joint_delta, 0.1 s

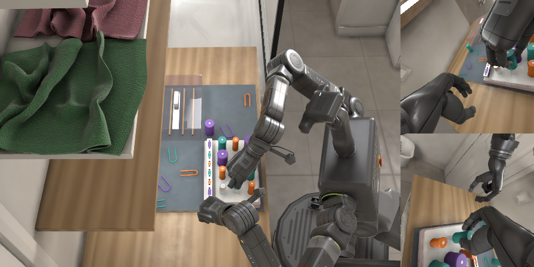R joints 150 -1 -84 85 -75 70 -153, 430 183 1000, 15 -11 -98, 45 89 -3, 18, tips 16 30 124, 23 61 124, 6 65 126, -10 42 58, -22 41 53. L joints 139 72 -74 104 106 -93 9, 476 327 1002, 1 0 -100, -87 50 0, 28, tips 15 -25 124, 24 -68 125, 7 -68 126, -10 -40 66, -21 -39 60. Torso joints 85. Base. Camera 345 879 2328, 16 -53 -83, -97 -24 -3

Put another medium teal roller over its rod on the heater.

R486504486533479479525485t499506499m499495498r500500500l501500500 L500500500500500500500501t500500500i500501500m500500500r500500500l500500500 B500500500
